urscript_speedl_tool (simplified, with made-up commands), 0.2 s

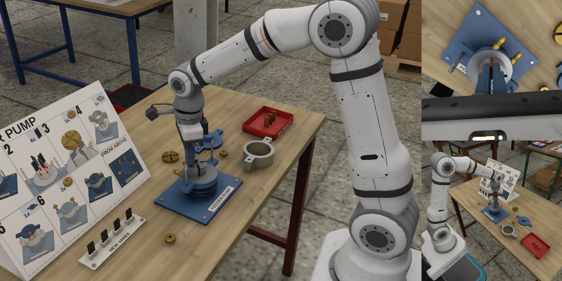R -50 615 854, 0 100 0, -25 0 97, 3. Camera 725, 0 55 84, 100 0 0

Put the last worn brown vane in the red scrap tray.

speedl(in_tool([0.001, 0.001, -0.097, 0.00, 0.00, 0.02]), a=5)
rq_move(255)
